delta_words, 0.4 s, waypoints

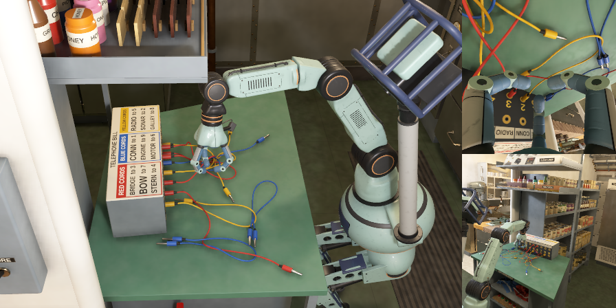R -48 1006 1097, -5 96 -26, 31 -23 -92, 28, tips 0 -22 132, 19 11 133, -19 11 133. Base. Camera 1112, 1 65 76, 100 -2 0

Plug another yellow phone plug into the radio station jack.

R right 36 down 19 away 10 tipaway 6 ccw 35t500500500i500500500m500500500 B500500500
